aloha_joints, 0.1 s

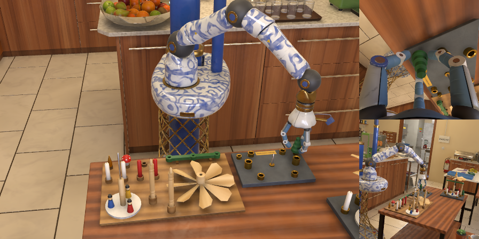R joints -49 50 4 77 -7 52 99, 416 443 57, 5 0 -100, 74 -68 4, 40, tips 0 -28 147, 24 14 147, -24 14 147. Torso joints 523. Base. Camera 1608 121 901, -84 -7 -53, -8 100 0
[-0.862, 0.872, 0.078, 1.343, -0.125, 0.907, 1.731, 0.28, 0.000, -0.028, 0.147, 0.024, 0.014, 0.147, -0.024, 0.014, 0.147, 0.523, 0.000, 0.000, 0.000]

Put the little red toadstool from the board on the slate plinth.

[-0.862, 0.863, 0.079, 1.341, -0.124, 0.918, 1.730, 0.35, 0.000, -0.036, 0.147, 0.031, 0.018, 0.147, -0.030, 0.018, 0.147, 0.523, 0.000, 0.000, 0.000]
